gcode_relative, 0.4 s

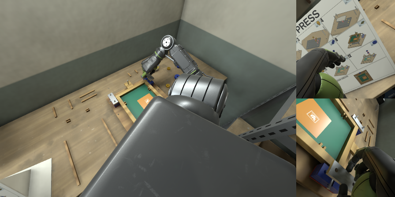R 326 -474 881, 24 -9 -97, 35 94 0, 14, tips 17 27 107, 18 68 107, 6 45 63, -10 43 56, -22 42 51. L 330 357 969, -1 -1 -100, -91 42 0, 96, tips 15 12 123, 21 -106 124, 4 -106 125, -13 -107 122, -28 -104 102. Base. Head -57 57. Camera 58 -59 1384, 29 -45 -84, -84 -54 0

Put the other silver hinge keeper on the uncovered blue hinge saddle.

T1 G91 G1 X-1.1 Y0.0 Z-1.1 A-0.1 B0.7 C0.0 S0.0
